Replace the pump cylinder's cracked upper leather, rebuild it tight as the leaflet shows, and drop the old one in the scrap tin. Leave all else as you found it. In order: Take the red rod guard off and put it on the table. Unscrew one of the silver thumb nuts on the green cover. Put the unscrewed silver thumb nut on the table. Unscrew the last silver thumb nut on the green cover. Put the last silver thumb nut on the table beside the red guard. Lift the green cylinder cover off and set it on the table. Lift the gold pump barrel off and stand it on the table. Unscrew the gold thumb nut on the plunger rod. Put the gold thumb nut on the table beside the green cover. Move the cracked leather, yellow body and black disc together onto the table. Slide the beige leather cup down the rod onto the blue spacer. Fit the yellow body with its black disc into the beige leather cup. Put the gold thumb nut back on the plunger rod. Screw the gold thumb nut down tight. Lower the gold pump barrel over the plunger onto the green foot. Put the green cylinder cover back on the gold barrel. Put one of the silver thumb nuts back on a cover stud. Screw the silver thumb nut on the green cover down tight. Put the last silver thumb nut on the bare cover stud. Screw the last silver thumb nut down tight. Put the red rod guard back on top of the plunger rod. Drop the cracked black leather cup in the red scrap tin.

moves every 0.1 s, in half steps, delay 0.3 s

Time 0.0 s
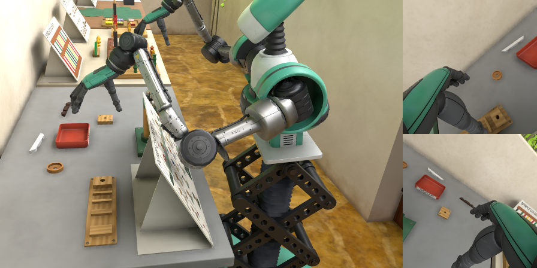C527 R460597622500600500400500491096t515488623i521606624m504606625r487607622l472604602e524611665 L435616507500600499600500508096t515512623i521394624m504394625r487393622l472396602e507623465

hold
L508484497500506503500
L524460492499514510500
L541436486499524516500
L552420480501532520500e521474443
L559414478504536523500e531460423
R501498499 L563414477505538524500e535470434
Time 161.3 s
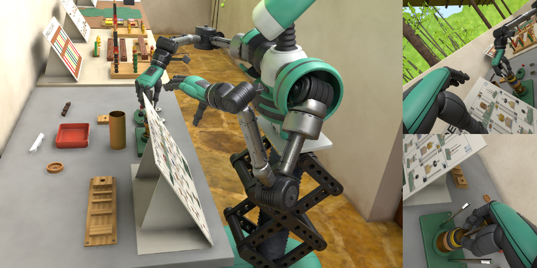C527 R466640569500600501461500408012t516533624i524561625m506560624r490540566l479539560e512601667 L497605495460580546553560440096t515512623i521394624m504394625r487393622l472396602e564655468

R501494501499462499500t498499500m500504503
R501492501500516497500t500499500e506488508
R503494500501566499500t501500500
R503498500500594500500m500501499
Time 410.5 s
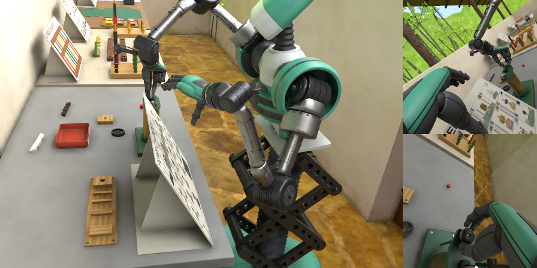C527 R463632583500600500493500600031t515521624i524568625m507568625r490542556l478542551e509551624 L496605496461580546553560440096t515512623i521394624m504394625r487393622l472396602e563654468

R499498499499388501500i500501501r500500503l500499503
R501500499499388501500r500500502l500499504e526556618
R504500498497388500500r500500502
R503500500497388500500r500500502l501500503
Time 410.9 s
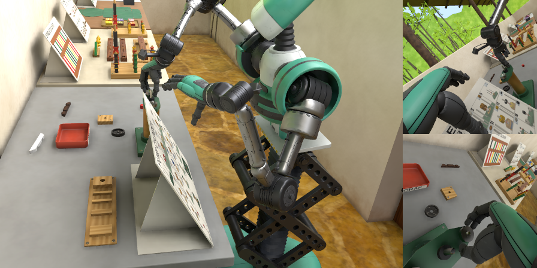C527 R463632582501600500421501562036t514520624i524572625m506572625r490540562l479540555e511557646 L496605496460580546553560440096t515512623i521394624m504394625r487393622l472396602e563654468

R500498500496390502500t500500501r500500502e548558586
R500498500496396502500r500500502
R500498500496404502500
R500498500497410500500
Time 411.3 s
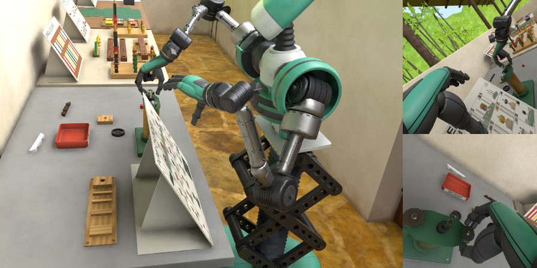C527 R464632582501600501401501483036t515521624i524572626m506572625r490540564l479539559e519570668 L496605496460580546553560440096t515512623i521394624m504394625r487393622l472396602e563654468

R499498501497412500500e498546514
R497498500496416502500e484546502
R499500501496446502500
R500498500
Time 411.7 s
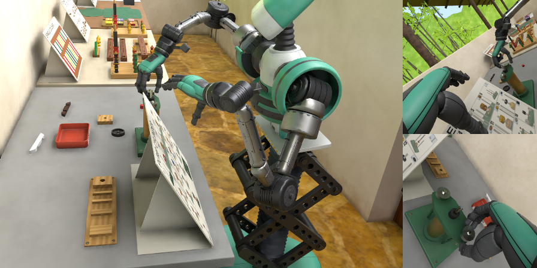C527 R464632582500600501436501423036t515521625i524572626m506572625r490540566l479539559e522580674 L496605496460580546553560440096t515512623i521394624m504394625r487393622l472396602e563654468

hold
R501498499499500499500
hold
hold
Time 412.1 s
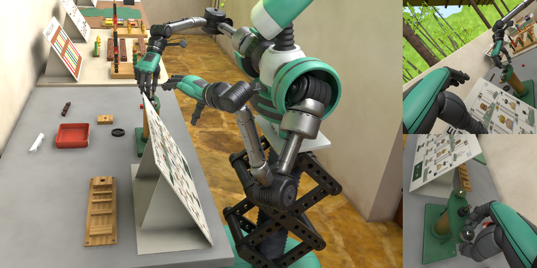C527 R464632582499600500464500407036t515521625i524572626m506572625r490540566l479539559e520583674 L496605496460580546553560440096t515512623i521394624m504394625r487393622l472396602e563654468

hold
R500500500
hold
R499500501
